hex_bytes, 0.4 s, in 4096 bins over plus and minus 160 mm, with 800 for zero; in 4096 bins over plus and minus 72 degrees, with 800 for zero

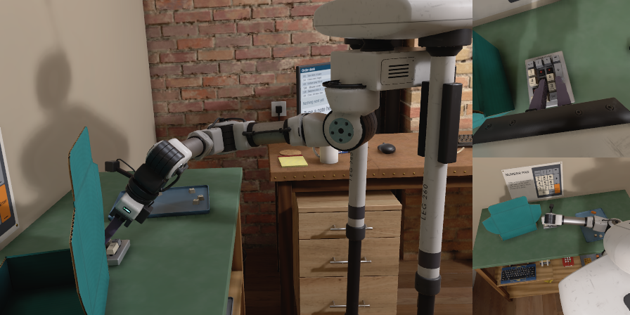R -308 427 941, -66 75 3, 4 0 100, 18. Base. Camera 475, -1 27 96, 100 5 0

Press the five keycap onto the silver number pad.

87481D7708057F3805BEB800800800
